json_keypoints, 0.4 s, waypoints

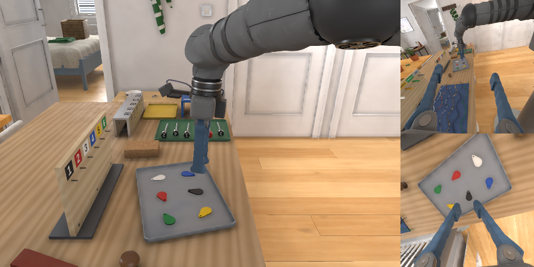R 585 -418 889, 7 7 -100, -5 -100 -7, 33. L 388 145 1115, 20 -96 -21, -93 -12 -35, 124. Camera 524 176 1239, 9 -90 -42, -99 -10 0
{"right": {"points": [577.0, -426.4, 1008.8, 586.4, -391.2, 891.4, 583.5, -444.3, 887.4]}, "left": {"points": [363.7, 259.9, 1140.6, 321.3, 136.5, 1090.0, 455.1, 154.0, 1140.2]}}

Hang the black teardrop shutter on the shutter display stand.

{"right": {"points": [588.9, -417.8, 979.6, 591.0, -391.0, 859.6, 587.3, -444.2, 859.5]}, "left": {"points": [363.7, 259.9, 1140.5, 321.2, 136.6, 1090.0, 455.0, 153.9, 1140.2]}}
